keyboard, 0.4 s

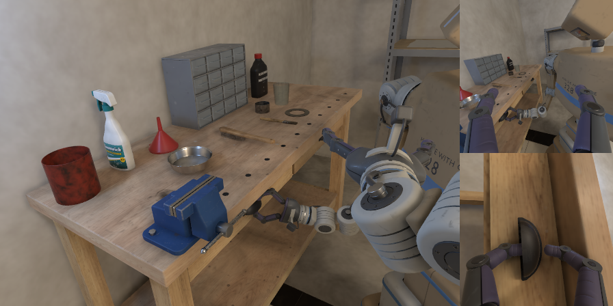R 30 600 864, -95 -28 13, 27 -96 -4, 26, tips 0 -23 129, 0 19 129. L 214 219 466, 30 7 95, 95 9 -30, 126, tips 0 75 146, 0 -74 147. Camera 656, -4 43 90, 100 8 0

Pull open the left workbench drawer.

R> d11 s9 q1 x22 thumb 0 7 -1 index 0 -8 -3 L> a1 w1
